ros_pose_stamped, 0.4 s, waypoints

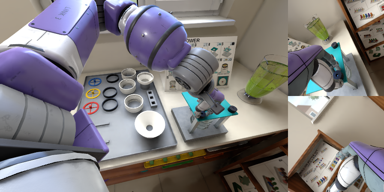R 264 -315 94, 98 21 0, 21 -98 0, 96, tips 15 -12 123, 21 106 124, 4 106 125, -13 107 122. L 456 108 167, 0 1 -100, -96 28 1, 19, tips 16 -29 124, 24 -64 125, 6 -63 125, -10 -40 60. Base. Head 50 46. Camera 149 62 500, 45 53 -72, 76 -65 0
right_pose: {position: {x: 0.2637, y: -0.3145, z: 0.0938}, orientation: {x: -0.704, y: -0.075, z: -0.703, w: 0.074}}
right_gripper: {position: 0.0960}
right_thumb: {thumb_x: 0.0149, thumb_y: -0.0121, thumb_z: 0.1230}
right_index: {index_x: 0.0211, index_y: 0.1057, index_z: 0.1242}
right_middle: {middle_x: 0.0040, middle_y: 0.1064, middle_z: 0.1253}
right_ring: {ring_x: -0.0125, ring_y: 0.1067, ring_z: 0.1216}
left_pose: {position: {x: 0.4562, y: 0.1078, z: 0.1666}, orientation: {x: -0.598, y: 0.801, z: 0.006, w: 0.001}}
left_gripper: {position: 0.0193}
left_thumb: {thumb_x: 0.0162, thumb_y: -0.0288, thumb_z: 0.1238}
left_index: {index_x: 0.0239, index_y: -0.0636, index_z: 0.1254}
left_middle: {middle_x: 0.0062, middle_y: -0.0626, middle_z: 0.1248}
left_ring: {ring_x: -0.0097, ring_y: -0.0402, ring_z: 0.0599}
base: {forward: 0.0000, left: 0.0000, turn_left: 0.000}
head: {pan: 0.869, tilt: 0.809}

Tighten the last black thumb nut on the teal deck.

right_pose: {position: {x: 0.2638, y: -0.3147, z: 0.0939}, orientation: {x: -0.704, y: -0.074, z: -0.703, w: 0.074}}
right_thumb: {thumb_x: 0.0149, thumb_y: -0.0120, thumb_z: 0.1231}
right_index: {index_x: 0.0211, index_y: 0.1056, index_z: 0.1242}
right_middle: {middle_x: 0.0039, middle_y: 0.1063, middle_z: 0.1253}
right_ring: {ring_x: -0.0126, ring_y: 0.1067, ring_z: 0.1216}
left_pose: {position: {x: 0.4559, y: 0.1089, z: 0.1664}, orientation: {x: -0.320, y: 0.947, z: 0.002, w: -0.002}}
left_gripper: {position: 0.0043}
left_thumb: {thumb_x: 0.0161, thumb_y: -0.0396, thumb_z: 0.1208}
left_index: {index_x: 0.0228, index_y: -0.0567, index_z: 0.1235}
left_middle: {middle_x: 0.0061, middle_y: -0.0585, middle_z: 0.1232}
left_ring: {ring_x: -0.0097, ring_y: -0.0412, ring_z: 0.0569}
base: {forward: 0.0001, left: -0.0002, turn_left: 0.000}
